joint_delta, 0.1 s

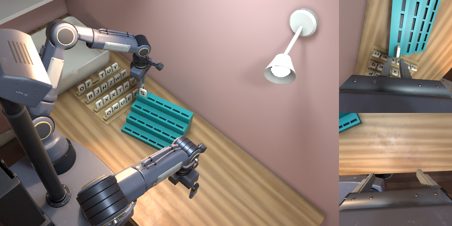R joints 4 -15 -8 126 -24 67 -3, 261 -321 281, 0 0 -100, 0 -100 0, 110. L joints -4 43 12 80 -31 66 -47, 546 141 206, 0 0 -100, -97 -26 0, 21. Torso joints 529. Base. Camera -168 -573 1342, 48 36 -80, 66 -75 6

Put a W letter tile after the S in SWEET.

R500500500499500501499500 L546496478487510491582500 B500500500
